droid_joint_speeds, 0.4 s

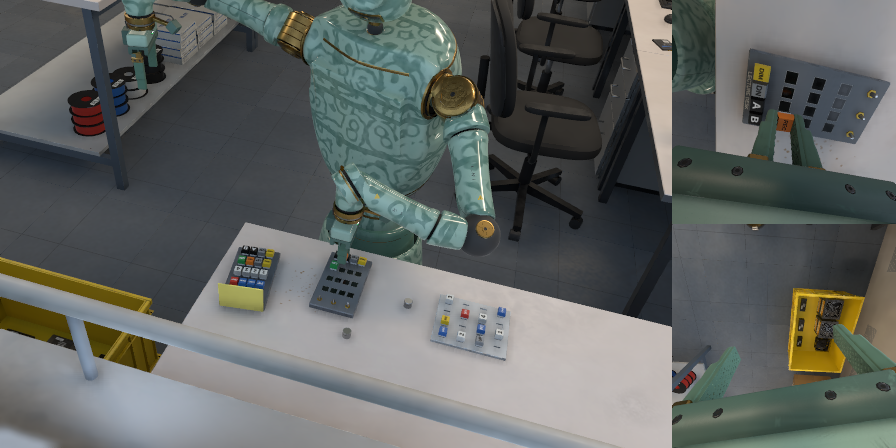R joints 144 75 -111 102 -126 134 -153, 442 -438 1054, 0 0 -100, 76 65 0, 110. L joints 57 43 -59 127 111 -132 52, 398 179 805, 0 -1 -100, 92 39 0, 17. Torso joints 237. Base. Camera 1284 802 1817, -61 -45 -65, -64 77 7

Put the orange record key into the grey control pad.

[0.01, 0.00, 0.00, 0.00, 0.00, 0.01, 0.00, 0.00, -0.08, -0.02, -0.03, 0.08, -0.22, -0.04, 0.08, 1.00, -0.002, 0.000, 0.000, 0.000]
